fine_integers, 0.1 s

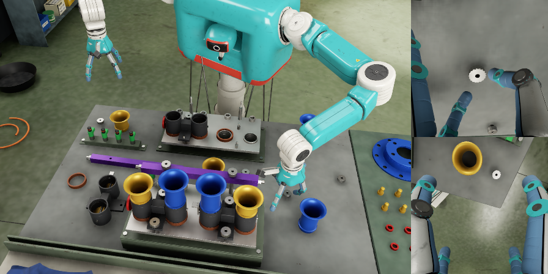R 450 -248 220, 1 0 -100, 2 -100 0, 126, tips 0 -73 123, 72 0 123, 0 72 123, -72 0 123. L 396 468 43, -19 0 -98, -4 -100 0, 34, tips 0 24 123, 92 0 112, 0 -23 123, -92 0 112. Base. Camera 1107 670 916, -58 -43 -69, -59 80 0
45043,-24779,21975,31387,280,117,12610,0,-7259,12320,7241,0,12326,0,7243,12326,-7240,0,12327,39606,46751,4307,31270,-624,-2951,3388,0,2390,12336,9232,0,11196,0,-2339,12342,-9207,0,11215,0,0,0

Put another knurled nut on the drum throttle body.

45011,-24782,21982,31387,281,112,12610,0,-7253,12323,7235,0,12329,0,7235,12329,-7235,0,12329,39568,46725,4121,31295,-606,-2927,3351,0,2327,12290,9551,0,10889,0,-2327,12347,-9601,0,10823,-27,1,4
